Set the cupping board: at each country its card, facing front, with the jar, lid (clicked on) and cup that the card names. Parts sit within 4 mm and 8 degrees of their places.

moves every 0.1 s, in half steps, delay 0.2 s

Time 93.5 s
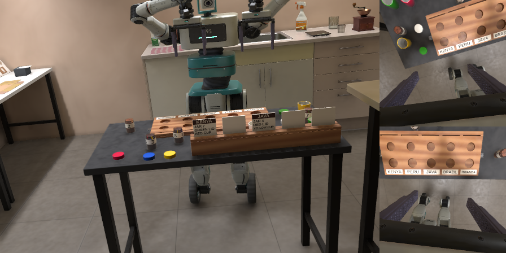C521 R493585699500600500401500514128e432534740 L572585690500600500401500514128e626524742

hold
B504500500
B514500502
B527500504
B540500505
B550500506
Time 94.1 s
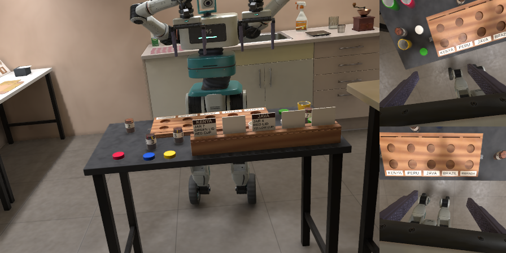C521 R493585691500600500401500514128e432534733 L572585683500600499401500514128e625524737

B557501507
B561501508
B562500508
B559500508
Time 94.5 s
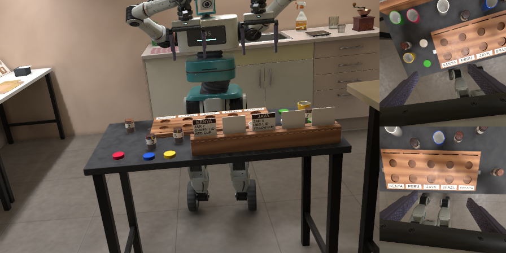C521 R492585669500600500401500512128e430534708 L571585662500600500401500512128e623524716

B553500507
B545501506
B534500505
B522500503
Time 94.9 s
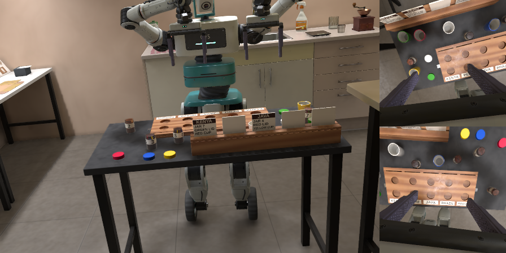C521 R492586644500600500400500510128e429534682 L571586639500600500400500510128e622524694

hold
hold
hold
hold
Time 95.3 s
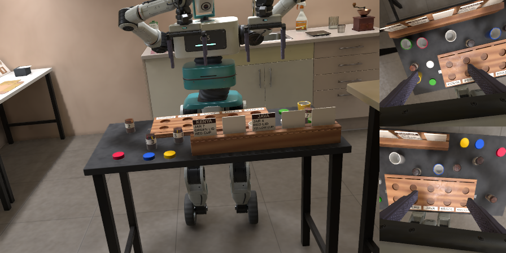C521 R492585639500600500400500509128e429534676 L571585634500600500400500509128e622524689

hold
hold
hold
hold
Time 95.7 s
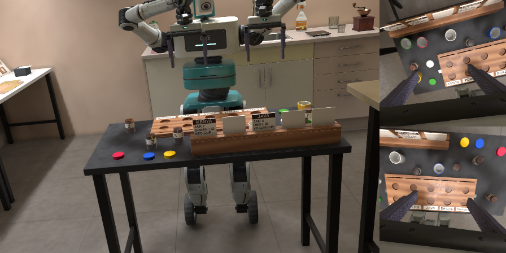C521 R492585639500600500400500509128e429534676 L571585634500600500400500509128e622524689

L501500499
L507498499500498500500
L516494499499496501500
L524492500498494504500
L533492500498492504500e517500522
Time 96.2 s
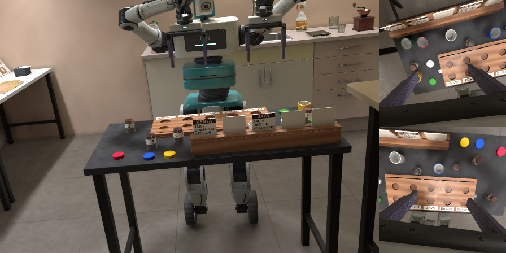C521 R492585639500600500400500509128e429534676 L573585634500600499400500508128e623524690

L540490499498492504500e518500527
L545488500497490505500e524504530
L552488502498488507500e529510533
L556490503498488510500e530512537
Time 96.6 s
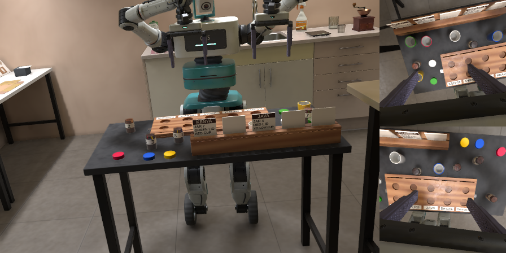C521 R492585639500600500400500509128e429534676 L581583634496600498400496501128e628525696

L559492506497486511500e534518542
L560494510498486513500e537524545
L561498515498488515500e539530543
L561504515498488518500e539538543
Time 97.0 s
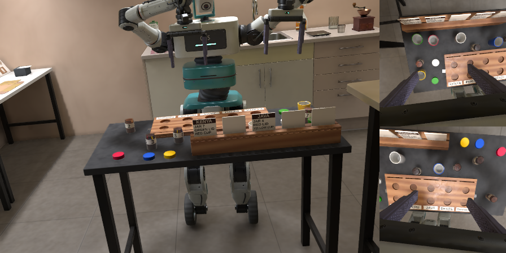C521 R492585639500600500400500509128e429534676 L594581635487599495401486491128e635529705

L557510516499488520500e537544542
L550518517502490523500e535550539
L541524519501494526500e533558534
L532530517500496527500e532566530
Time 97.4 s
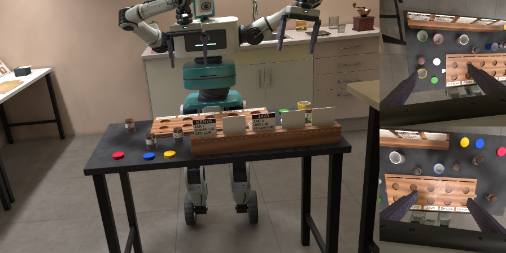C521 R492585639500600500400500509128e429534676 L606583639471595492406470483128e644539714

L520536514500498530500e528572523
L505542509500504530500e522576513
L488544505501508531500e516578499
L473544503500512533500e512582492
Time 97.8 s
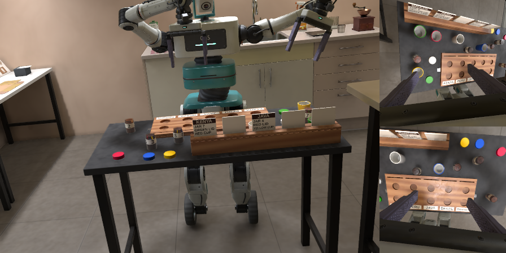C521 R492585639500600500400500509128e429534676 L611589642453588491414452482128e650556719

L460544498498516531500
L447540491496522528500e498578464
L443540484493526522500e491574454
L448538474488528513500e485558447
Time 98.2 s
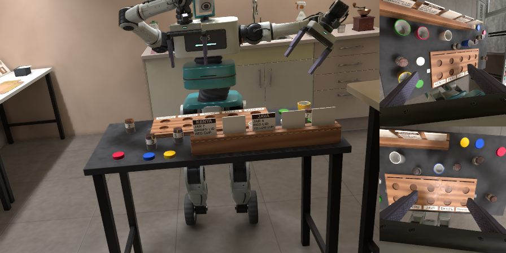C521 R492585639500600500400500509128e429534676 L603600641431572497428431494128e651573715

L458536468480530505500e483540451
L462536464475532499500e482524449
L467536460472534493500e479514446
L466532458471534488500e478504445
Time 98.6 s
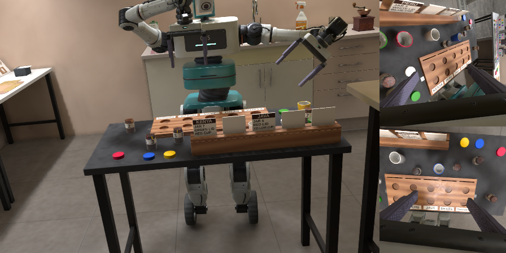C521 R492585639500600500400500509128e429534676 L592608635427568505434428520128e648583703

L463526458471536486500e475498445
L463520458471538486500e473490446
L466516458473538484500e471480443
L467510463476536482500e472472450
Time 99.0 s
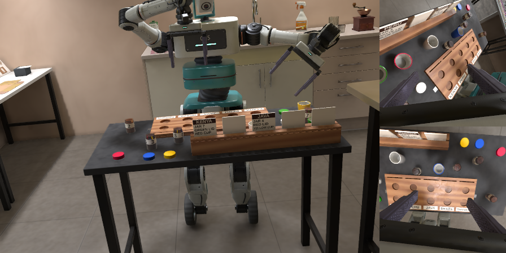C521 R492585639500600500400500509128e429534676 L585614625436576509438442553128e642583691

L466506471480532480500e473464455
L469504477484528482500e475464463
L473502481488524484500e476460467
Re500498500 L480500486491520484500e478456472
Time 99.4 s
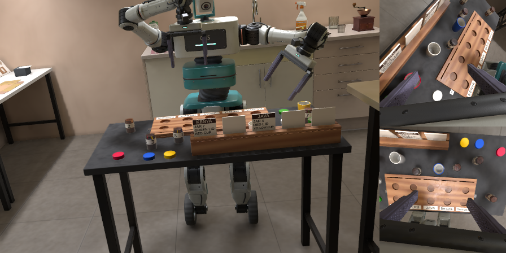C521 R492585639500600500400500509128e429534676 L577616619450586511448460575128e636576680

L488498487492518483500e479452479
L495496486492516483500e480452483
L502492485491514481500e481450488
L508492485491512481500e482450492
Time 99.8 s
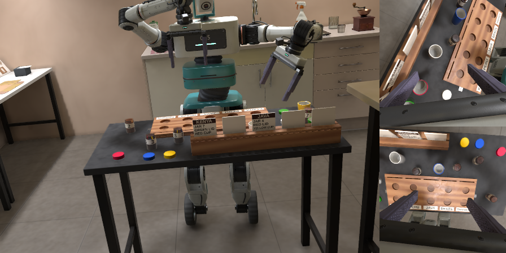C521 R492585639500600500400500509128e429534676 L574615615463592512455471584128e630566674

L512490484492512483500e481452493
L518486484492510483500e482456495
L522484486492508483500e485458498
L523484487492506483500e486458502
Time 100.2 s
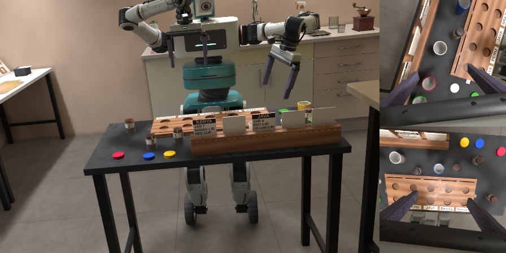C521 R492585639500600500400500509128e429534676 L577613612477597509459482590128e626555673

L526484487492506483500e487462504
L526482487492504485500e489468502
L525482489494504487500e488468505
L525484491495502488500e488468505
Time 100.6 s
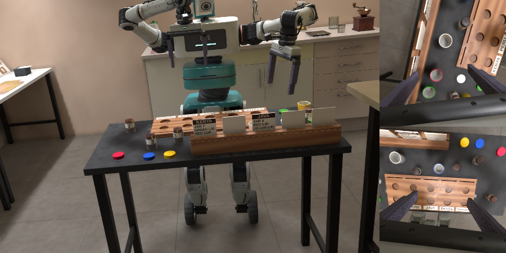C521 R492585639500600500400500509128e429534676 L582610609488599505462491592128e624547673

L522484491496502490500e491476505
L520486493498502491500e493482504
L517490495496500493500e496484504
L513492496497500494500e497488505
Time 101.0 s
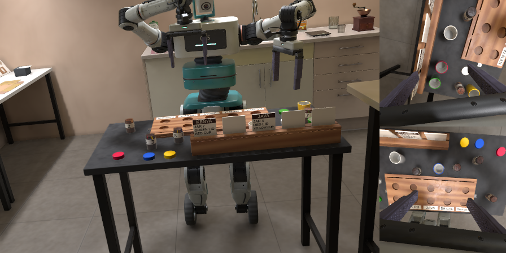C521 R492585639500600500400500509128e429534676 L588606607497600502463497593128e621541674

L509494498499500496500e497492503
hold
hold
hold
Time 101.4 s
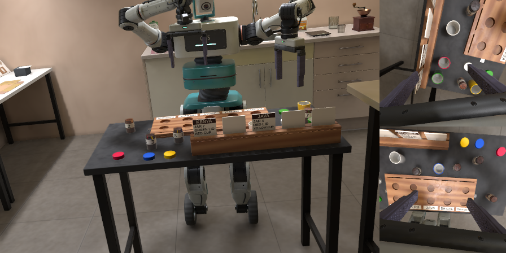C521 R492585639500600500400500509128e429534676 L590604607500600500463500593128e621539675

hold
R484500503 L510508493500502500460
R463500509 L524518482501506499460
R435500515 L541530468502514496460
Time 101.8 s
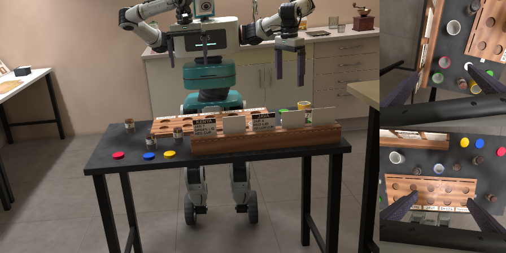C521 R489585639500600500400500509128e428534677 L591606606500600500464500593128e621540675

R413500519 L556540458502524493460
R401500521 L566546451500532492460
R398500521e425516548 L569548449500532492460
R398500521e430514554 L569548449500532492461
